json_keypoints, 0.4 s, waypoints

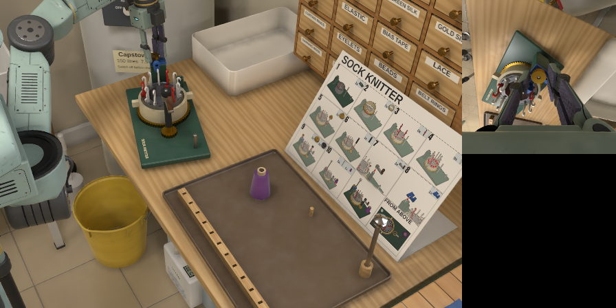R 649 473 145, 3 -7 -100, 92 38 0, 32. Base. Camera 195 -811 1016, 35 64 -68, 88 -47 2
{"arm": {"points": [645.7, 481.4, 265.0, 625.5, 462.8, 145.3, 673.1, 482.5, 145.3]}, "base": [0.0, 0.0, 0.000]}

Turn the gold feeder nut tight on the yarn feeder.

{"arm": {"points": [649.7, 471.0, 264.3, 625.9, 461.4, 144.3, 673.5, 481.2, 144.4]}, "base": [0.1, -0.1, 0.000]}
